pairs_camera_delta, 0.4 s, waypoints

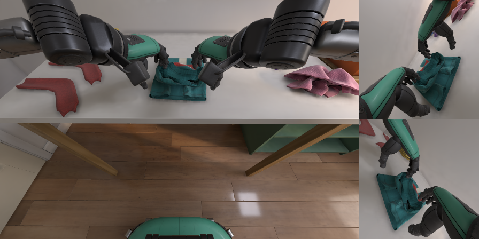R 73 -128 369, 1 27 96, -51 -83 24, 71, tips 15 4 124, 21 90 125, 4 90 125, -12 90 122, -28 90 109. L -73 -130 369, 2 28 96, -59 78 -22, 71, tips 15 -4 124, 21 -90 125, 4 -90 126, -12 -89 122, -27 -90 109. Base. Head 0 32. Camera 1085, 0 -59 -81

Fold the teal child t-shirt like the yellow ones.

R: position x=+1 y=-25 z=-5 rotation rx=-11.7 ry=+0.6 rz=+1.4 grip=+6 thumb thumb_x=+0 thumb_y=-3 thumb_z=+0 index index_x=+0 index_y=+2 index_z=+0 middle middle_x=+0 middle_y=+3 middle_z=+0 ring ring_x=+0 ring_y=+3 ring_z=+0 little little_x=+0 little_y=+2 little_z=+0 | L: position x=+0 y=-26 z=-4 rotation rx=-11.3 ry=-0.9 rz=-1.3 grip=+5 thumb thumb_x=+0 thumb_y=+3 thumb_z=+0 index index_x=+0 index_y=-2 index_z=+0 middle middle_x=+0 middle_y=-3 middle_z=+0 ring ring_x=+0 ring_y=-3 ring_z=-1 little little_x=+0 little_y=-5 little_z=-2 | base forward=+0 left=+0 turn_left=+0.0
